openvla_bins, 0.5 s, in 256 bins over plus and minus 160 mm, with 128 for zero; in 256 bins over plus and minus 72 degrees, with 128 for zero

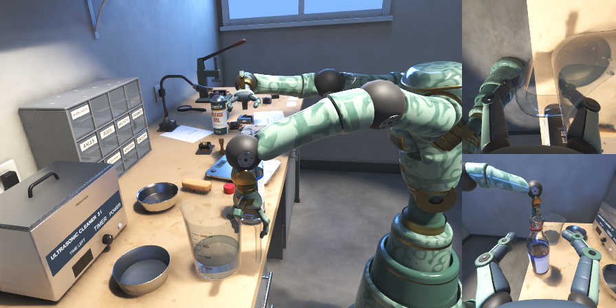R 31 -124 870, -7 52 -85, -99 3 10, 52, tips 0 -32 96, 0 31 97. L 37 154 666, 8 91 41, -92 -9 37, 40, tips 0 27 96, 0 -24 96. Camera 519, -7 -91 -41

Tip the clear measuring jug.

127 128 128 128 128 128 160 128 128 128 128 128 128 127 120 124 128 128 128 77 128 128 128 128 128 128
